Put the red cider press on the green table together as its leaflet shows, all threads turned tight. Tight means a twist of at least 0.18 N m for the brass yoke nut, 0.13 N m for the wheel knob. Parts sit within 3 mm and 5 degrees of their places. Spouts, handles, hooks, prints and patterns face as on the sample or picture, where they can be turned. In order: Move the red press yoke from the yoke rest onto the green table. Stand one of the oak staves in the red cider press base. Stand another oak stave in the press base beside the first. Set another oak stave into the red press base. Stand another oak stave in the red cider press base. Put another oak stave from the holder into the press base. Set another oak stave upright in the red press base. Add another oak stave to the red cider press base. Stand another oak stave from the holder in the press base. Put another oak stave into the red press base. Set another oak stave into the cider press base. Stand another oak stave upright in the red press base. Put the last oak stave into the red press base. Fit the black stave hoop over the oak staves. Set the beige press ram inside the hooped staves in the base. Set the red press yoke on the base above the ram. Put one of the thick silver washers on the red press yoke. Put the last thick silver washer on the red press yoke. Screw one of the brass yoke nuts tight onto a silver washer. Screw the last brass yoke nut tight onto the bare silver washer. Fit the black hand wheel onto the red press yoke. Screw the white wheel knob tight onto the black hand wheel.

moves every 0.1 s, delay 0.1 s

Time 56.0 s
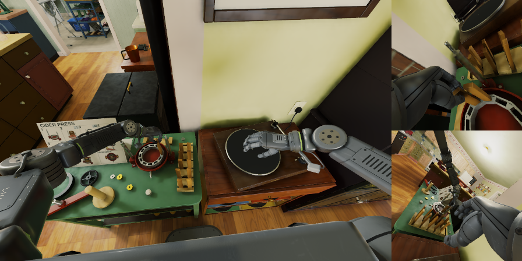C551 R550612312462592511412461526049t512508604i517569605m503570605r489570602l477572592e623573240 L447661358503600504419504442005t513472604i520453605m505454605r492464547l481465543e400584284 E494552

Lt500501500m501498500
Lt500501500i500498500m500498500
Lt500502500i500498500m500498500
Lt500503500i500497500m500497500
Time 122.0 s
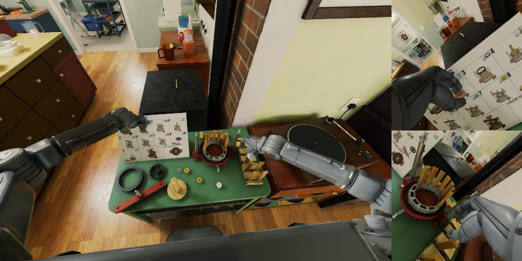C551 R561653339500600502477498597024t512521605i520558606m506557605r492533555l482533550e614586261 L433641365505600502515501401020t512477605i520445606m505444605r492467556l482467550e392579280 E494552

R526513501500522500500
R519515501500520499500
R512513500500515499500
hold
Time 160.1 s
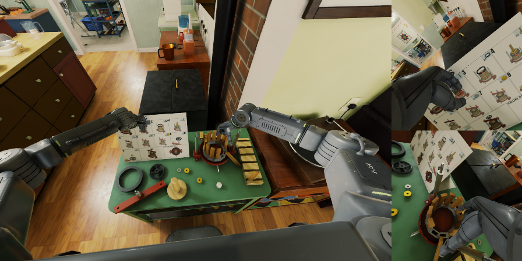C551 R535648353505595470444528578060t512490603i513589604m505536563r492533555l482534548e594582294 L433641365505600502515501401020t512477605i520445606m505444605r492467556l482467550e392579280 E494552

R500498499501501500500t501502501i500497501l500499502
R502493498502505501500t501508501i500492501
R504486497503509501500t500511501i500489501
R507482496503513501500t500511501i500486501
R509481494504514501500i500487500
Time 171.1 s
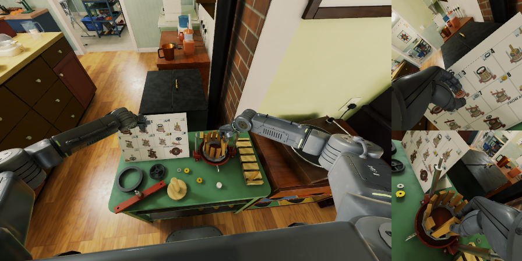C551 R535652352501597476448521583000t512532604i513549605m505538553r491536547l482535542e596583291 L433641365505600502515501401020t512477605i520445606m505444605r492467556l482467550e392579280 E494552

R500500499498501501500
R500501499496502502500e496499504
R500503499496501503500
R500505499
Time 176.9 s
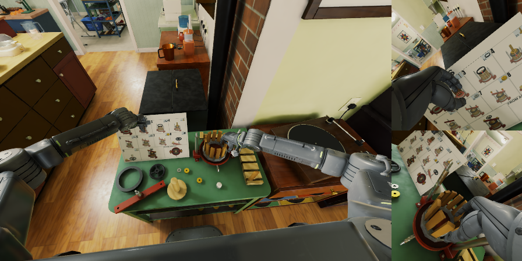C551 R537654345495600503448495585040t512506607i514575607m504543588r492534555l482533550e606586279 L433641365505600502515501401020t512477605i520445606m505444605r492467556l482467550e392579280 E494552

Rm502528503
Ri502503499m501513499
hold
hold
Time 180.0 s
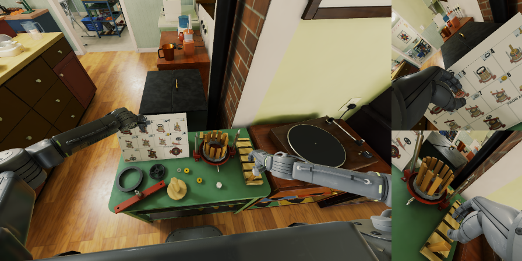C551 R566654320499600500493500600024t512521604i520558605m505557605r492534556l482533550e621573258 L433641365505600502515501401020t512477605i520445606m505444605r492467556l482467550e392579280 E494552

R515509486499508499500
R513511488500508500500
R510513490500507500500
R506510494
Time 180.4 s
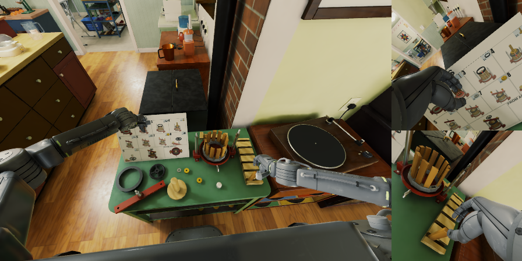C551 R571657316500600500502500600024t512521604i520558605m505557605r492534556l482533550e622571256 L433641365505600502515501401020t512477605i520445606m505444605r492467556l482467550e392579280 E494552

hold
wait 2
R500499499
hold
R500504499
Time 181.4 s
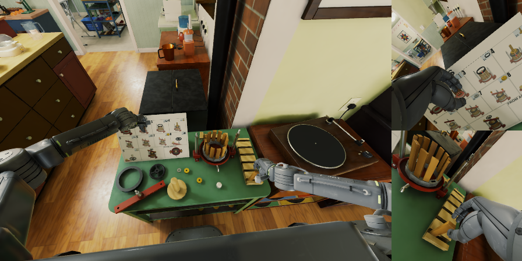C551 R572664315500600499505501600021t513522604i520556605m505555605r492534556l482533550e621575256 L433641365505600502515501401020t512477605i520445606m505444605r492467556l482467550e392579280 E494552

R499513499500500500500t500504500i500495500m500495500
Ri500495500m500495500
Rt500503500i500495500m500495500
Rt500504500i500494500m500495500
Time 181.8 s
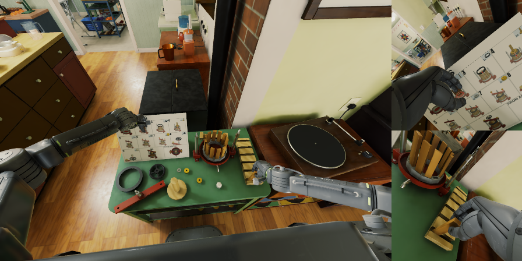C551 R572669315500600499505501600010t513527604i520550606m505549605r492534556l482533550e619579256 L433641365505600502515501401020t512477605i520445606m505444605r492467556l482467550e392579280 E494552

Ri500494500m500495500
R500497499t500501500i500497500m500499500
R500485499t501506498i499498498m500499498r500500499
R500470499500499500500t501511496i499497497m500497497r500500497l500500498
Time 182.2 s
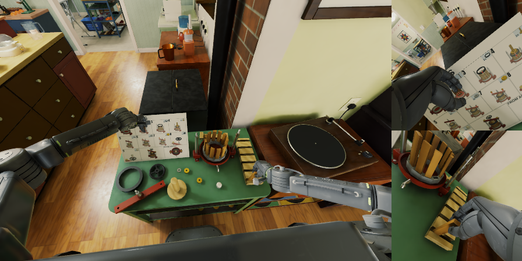C551 R572668315500600499505501600007t512526605i520546606m505547606r492534556l482533550e619579256 L433641365505600502515501401020t512477605i520445606m505444605r492467556l482467550e392579280 E494552

R500452499499496500500t502513495i499496497m500495497
R500439499498492499500t501511496i499495498
R500432499497489499500i499494498r500500498l501500498
R499428499497487498500t501510497m499494498r500500498
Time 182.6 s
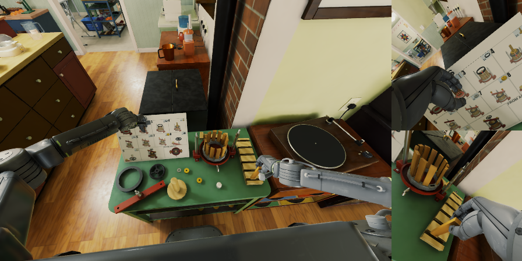C551 R572653315500600498500502600006t513529604i520547605m506547605r492534553l482533548e622569255 L433641365505600502515501401020t512477605i520445606m505444605r492467556l482467550e392579280 E494552

R499428499497487498500r500500498l500500498
R499427499497487498500
R499428501497487498500r500500498l500500498
R500428504497487498500e500468483
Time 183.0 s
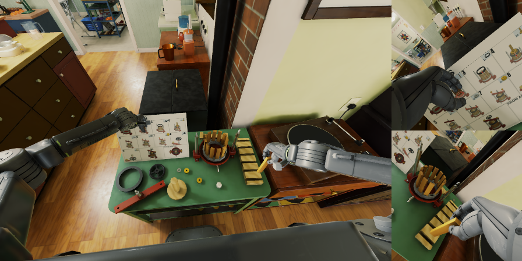C551 R572629316503600495485506599005t513528604i520547605m505546605r492533551l482533546e625553250 L433641365505600502515501401020t512477605i520445606m505444605r492467556l482467550e392579280 E494552

R502432515498487498500e499483490
R504438528498487498500r500501498l500501498
R507451543498486498500
R509464554497486498500
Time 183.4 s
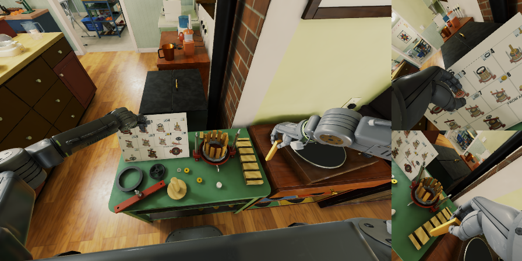C551 R574607322507599493472509595005t513528604i520546605m505546605r492534549l482534544e626544247 L433641365505600502515501401020t512477605i520445606m505444605r492467556l482467550e392579280 E494552

R510475562498486498500
R509482565498487498500r500501499l500501500
R499484564498487498500e475542562
R486484559498487497500e469527565
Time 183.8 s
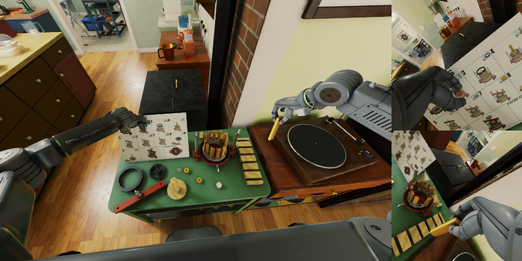C551 R577599342510599491457512590005t513528604i520546605m505546605r492535548l482535543e623558259 L433641365505600502515501401020t512477605i520445606m505444605r492467556l482467550e392579280 E494552

R465483541499487496500e470509558
R447482521500487496500r499501499e473494549
R435484501500487496500e479485537
R431487489500487496500e480480533
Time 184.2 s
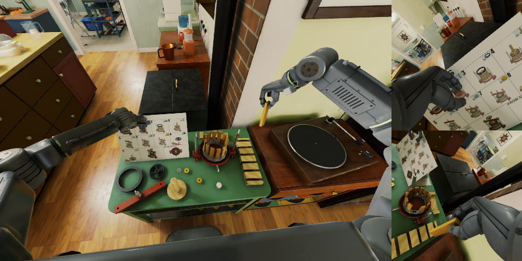C551 R566594355515599491445516582005t513528604i520546605m505546605r492536547l482535543e614564278 L433641365505600502515501401020t512477605i520445606m505444605r492467556l482467550e392579279 E494552

R432497484499487496500e479480531
R436510484499487497500e479483528
R448530488499487497500e479494524
R462548492499487497500e482507518
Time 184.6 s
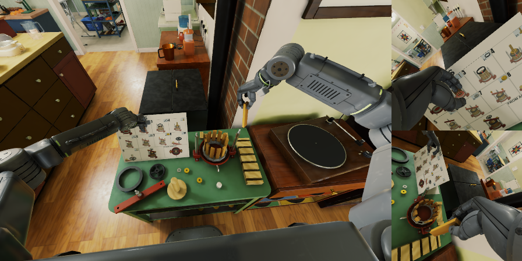C551 R545593351520598492434519573005t513528604i520546605m505546605r491536547l482535543e608557289 L433641365505600502515501401020t512477605i520445606m505444605r492467556l482467550e392579280 E494552

R476562495499487497500e486517512
R487568497500487497500e488524508
R492570499500487498500e489529505
R495571500500487498500e487533504
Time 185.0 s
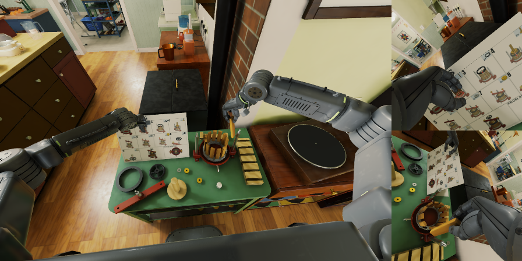C551 R537613350525597495425523562005t513528604i520546605m505546605r491536547l482535543e603561293 L433641365505600502515501401020t512477605i520445606m505444605r492467556l482467550e392579280 E494552

R495572500500487497500e484533505
R496571500500487497500e483530505
R496565500501488497500
R496557500501490498500
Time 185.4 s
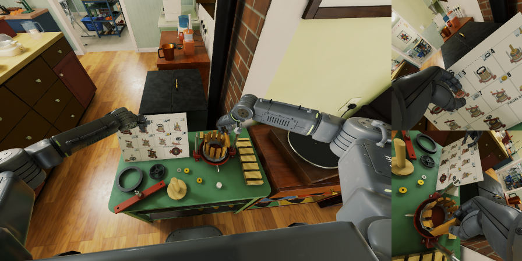C551 R535637351529596498417526550005t513528604i520546605m505546605r491536547l482535543e598571295 L433641365505600502515501401020t512477605i520445606m505444605r492467556l482467550e392579280 E494552

R497545499501493498500
R498533499501496499500
R499519499
hold
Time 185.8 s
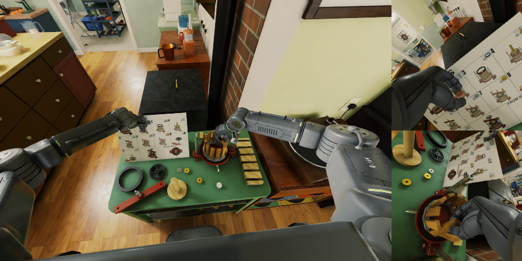C551 R534652351531595501414528543005t513528604i520546605m505546605r491536547l482535543e594578296 L433641365505600502515501401020t512477605i520445606m505444605r492467556l482467550e392579280 E494552

hold
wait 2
R500500499502499500500
R499500499504498500500
R499503499504498500500
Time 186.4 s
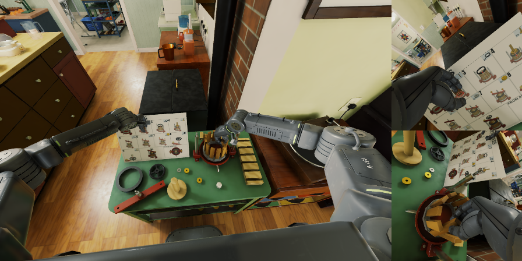C551 R534653351531595502414527543005t513528604i520546605m505546605r491536547l482535543e593579296 L433641365505600502515501401020t512477605i520445606m505444605r492467556l482467550e392579280 E494552

R500505499
R500506499
R500505499
R498503498
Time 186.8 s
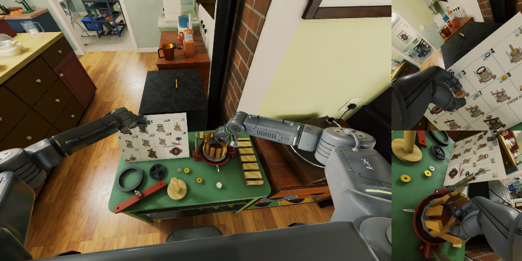C551 R534655352531595505413526542005t513528604i520546605m505546605r491536547l482535543e593580295 L433641365505600502515501401020t512477605i520445606m505444605r492467556l482467550e392579280 E494552

R496501497
R494501497m500494497
R495500497500500501500
R502499498500500506500
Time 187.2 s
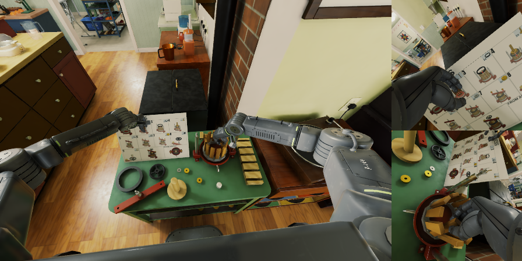C551 R533656351531595505413526542005t513528604i520546605m505546605r491536547l482535543e593581296 L433641365505600502515501401020t512477605i520445606m505444605r492467556l482467550e392579280 E494552

R511498499500500512500
R518497499499500517500
R521497499499500519500
R520498500500500518500
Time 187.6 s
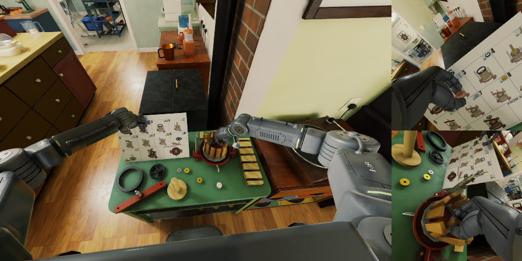C551 R535656351521598505411517542005t513528604i521546605m506546605r491536547l482535543e596581292 L433641365505600502515501401020t512477605i520445606m505444605r492467556l482467550e393579280 E494552

R518500501500500516500
R513500501500500511500
R508502500
R503509500
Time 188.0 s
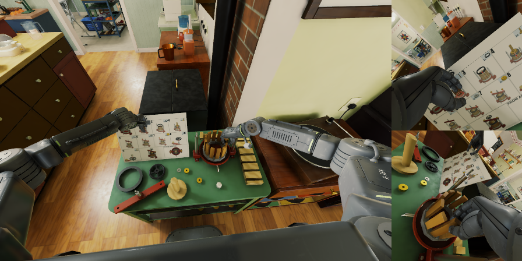C551 R540656351502600504409500542005t513528604i521546605m506546605r491536547l482535543e601582287 L433641365505600502515501401020t512477605i520445606m505444605r492467556l482467550e392579280 E494552

R502517500
R501516499
hold
hold
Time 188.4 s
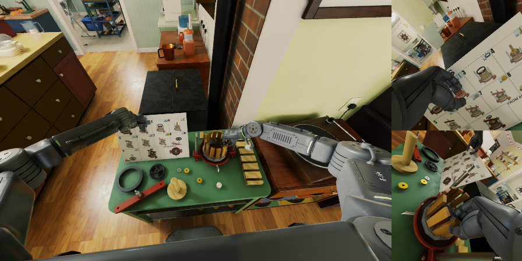C551 R541660352500600504409499542005t513528604i520546605m506546605r491536547l482535543e600584287 L433641365505600502515501401020t512477605i520445606m505444605r492467556l482467550e392579280 E494552

hold
hold
Rt501506498i499498499m499497498
R500500499t499500500i500499500m500499500
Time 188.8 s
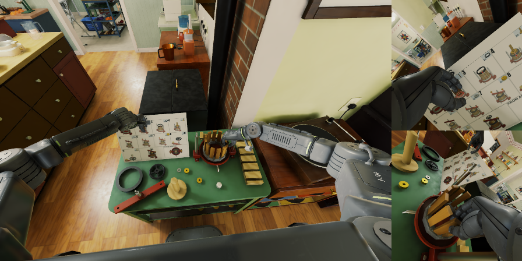C551 R541661351501600504409499542005t513528604i520546605m506546605r491536547l482535543e600585287 L433641365505600502515501401020t512477605i520445606m505444605r492467556l482467550e392579280 E494552

Rt500499500i500501500m500501500
Rt500498500i500502500m500502500
Rt500498500i500503500m500503500
Rt500498500i500503500m500503500
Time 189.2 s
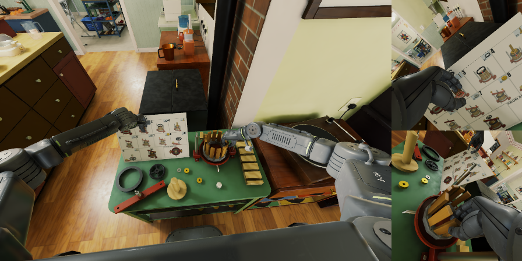C551 R541661352501600504409499542009t513526604i520548605m506548605r491536547l482535543e600585287 L433641365505600502515501401020t512477605i520445606m505444605r492467556l482467550e392579280 E494552

Rt500496500i500506500m500507500r500499503l500499502
Rt500498500i500506500
Rr500499506l501498505
R500493499r500499504l500500503 L500492499
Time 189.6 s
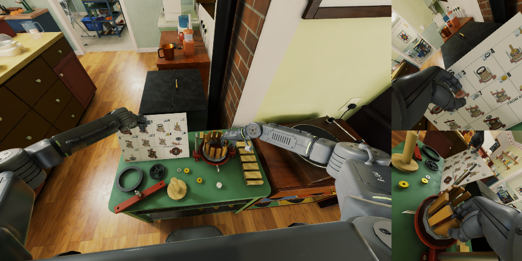C551 R541661352501600504409499542019t513523604i520554605m506555605r491535549l481534545e600585287 L433641365505600502515501401020t512477605i520445606m505444605r492467556l482467550e392579280 E494552

R500482499r500500503l500500503e505489502 L500480499
R500465499i499500500r500500502l500500501e510481501 L500464499
R500449499l500500501e514475500 L500449498
R499438499r500500502e515472498 L500438498
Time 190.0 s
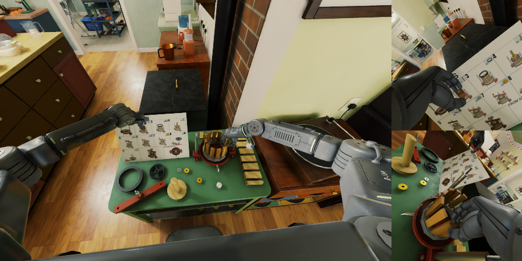C551 R541654351501600505409499542020t513523604i520556605m506555605r491534554l481534548e602582286 L433634365505600502515501401020t512477605i520445606m505444605r492467556l482467550e391577279 E494552

R500433499l501500501e515471497 L500433498
R500431498 L500431498
R500431498r500499501 L500430499
R500430498l500499501 L500430499
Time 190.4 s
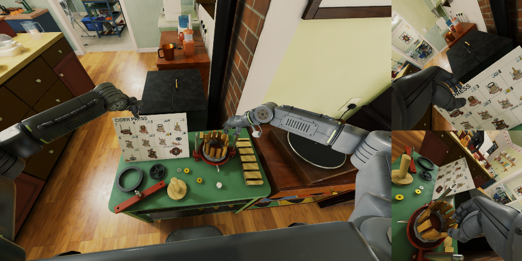C551 R541633352501600505409499542020t513523604i520555605m506555605r491534555l482534549e607572286 L433612365505600502515501401020t512477605i520445606m505444605r492467556l482467550e388568280 E494552

R500430499 L500430499e500466507
R500430499 L500432498e499457505
R500430499e501486503 L500435498e500450504
R500433498e501477504 L500445498e501454501
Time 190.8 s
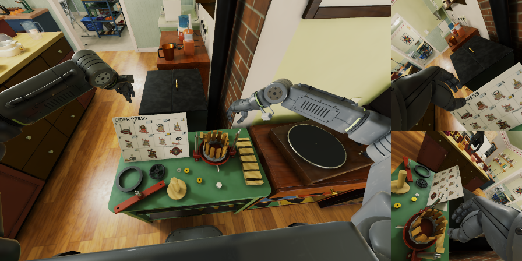C551 R541609352501600505409499542020t513523604i520555605m506555605r491533556l482533550e610564285 L433589365505600502515501401020t512477605i520445606m505444605r492467556l482467550e387557281 E494552

R500438498e499477505 L500459498e503465501
R500449498e499479505 L499474498e502479500
R499462499
R499476499
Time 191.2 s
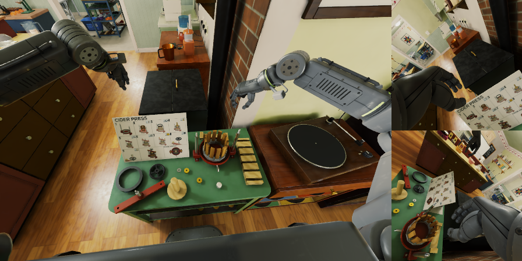C551 R541590351501600505409499542020t513523604i520555605m506555605r491533556l482533550e610557286 L433576365505600502515501401020t512477605i520445606m505444605r492467556l482467550e387544281 E494552

hold
L500499499
hold
hold
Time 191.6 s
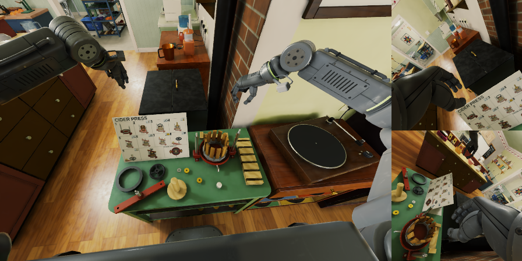C551 R541586351501600504409499542020t513523604i520555605m506555605r491533556l482533550e610555286 L433576365505600502515501401020t512477605i520445606m505444605r492467556l482467550e388543281 E494552

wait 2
R500502499 L500502499
R500506499e499507501 L500506499e501507501
R500512499e499513501 L500512499e501513501
R500518499e499520501 L500518498e501520501
